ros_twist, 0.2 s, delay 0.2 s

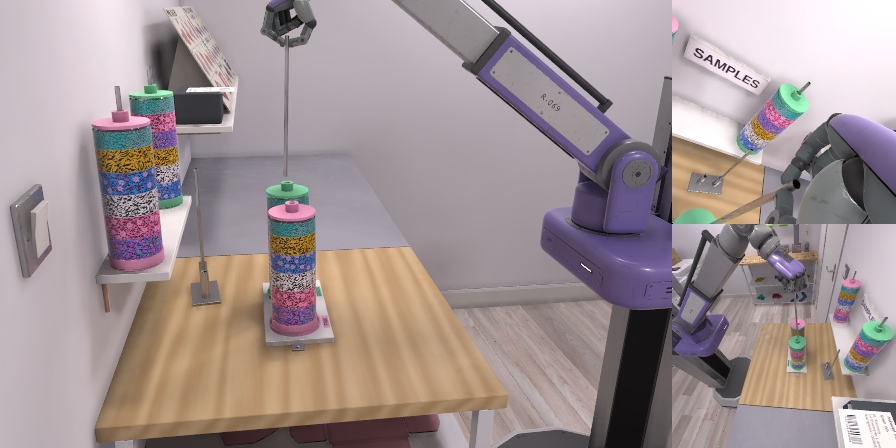R 693 -111 525, 1 0 -100, 93 -36 1, 0, tips 17 38 104, 19 56 103, 7 32 70, -8 29 65, -17 31 57. Base. Camera 778 1098 611, -14 -93 -34, -99 15 0

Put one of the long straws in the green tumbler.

twist: {linear: {x: -0.004, y: 0.001, z: -0.035}, angular: {x: 0.00, y: 0.00, z: 0.00}}
gripper: {position: 0.000}
thumb: {thumb_x: 0.000, thumb_y: 0.000, thumb_z: 0.000}
index: {index_x: 0.000, index_y: 0.000, index_z: 0.000}
middle: {middle_x: 0.000, middle_y: 0.000, middle_z: 0.000}
ring: {ring_x: 0.000, ring_y: 0.000, ring_z: 0.000}
little: {little_x: 0.000, little_y: 0.000, little_z: 0.000}
cmd_vel: {linear: {x: 0.000, y: 0.000}, angular: {z: 0.00}}
